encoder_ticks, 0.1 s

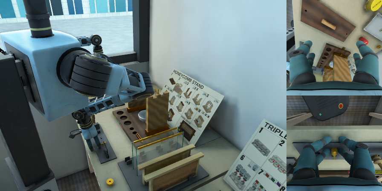R joints 65 -7 -130 105 -132 73 -121, 184 32 19, 14 -5 -99, 31 95 0, 17, tips 19 -15 131, 19 18 131, -19 19 131, -19 -20 131. L joints 51 66 -53 93 -96 86 29, 482 349 220, 2 -17 -98, 99 12 0, 107, tips 19 62 131, 19 -62 131, -19 -62 131, -19 62 131. Torso joints 802. Base. Camera -175 -680 717, 62 62 -48, 71 -70 0
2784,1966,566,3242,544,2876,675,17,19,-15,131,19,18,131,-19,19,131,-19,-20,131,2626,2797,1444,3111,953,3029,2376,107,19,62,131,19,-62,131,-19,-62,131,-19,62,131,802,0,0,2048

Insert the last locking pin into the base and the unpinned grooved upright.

2782,1967,564,3237,544,2872,673,10,19,-12,131,19,13,131,-19,14,131,-19,-15,131,2627,2796,1444,3110,952,3030,2376,107,19,62,131,19,-62,131,-19,-62,131,-19,62,131,802,0,0,2048
